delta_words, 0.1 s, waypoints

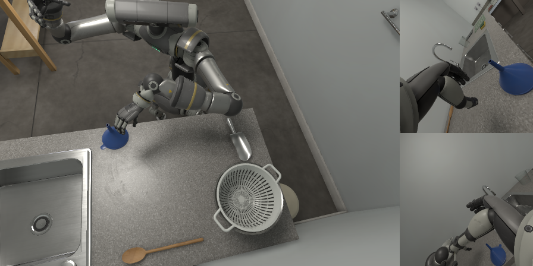R -412 471 630, 87 3 -50, -49 -10 -87, 81, tips 13 -10 103, 18 89 104, 3 90 105, -11 90 102, -24 88 86. L -211 744 372, -10 93 -34, 82 27 50, 41, tips 12 -12 105, 18 -66 106, 3 -65 106, -10 -66 102, -23 -67 92. Camera 908, 8 90 43, 100 -9 0

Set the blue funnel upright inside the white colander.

R right 0 L left 69 down 5 away 18 tipaway 1 cw 5 tipright 1 open 1t500500500i500500500m500500500r500500500l500500500
